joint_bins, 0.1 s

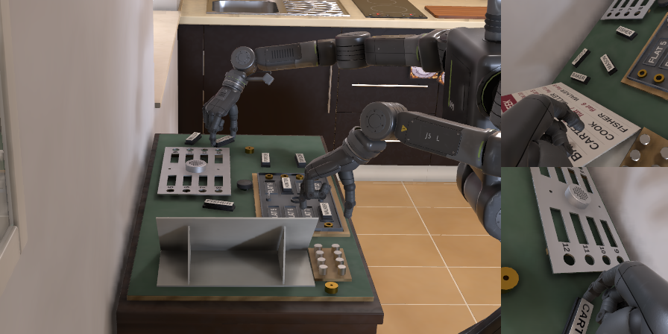R joints 77 49 -80 44 118 -62 -65, 600 -414 30, 0 0 -100, 65 76 0, 46, tips 15 3 125, 15 84 125, 7 43 74, -10 40 66, -21 39 60. L joints 101 84 -96 127 78 -56 22, 403 299 146, 1 1 -100, -91 42 0, 51, tips 15 -2 124, 15 -92 126, 6 -44 74, -10 -40 66, -22 -39 59. Torso joints 283. Base. Camera 607 1761 804, -4 -93 -37, -100 3 3

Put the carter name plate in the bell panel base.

128 128 128 129 128 128 128 109 128 130 128 128 125 128 128 128 128 128 128 127 128 128 128 128 128 128 128 128 128 128 135 128 128 128 128 128 128 128 128 128 128 128 128 128 128 128 128 128 128 128
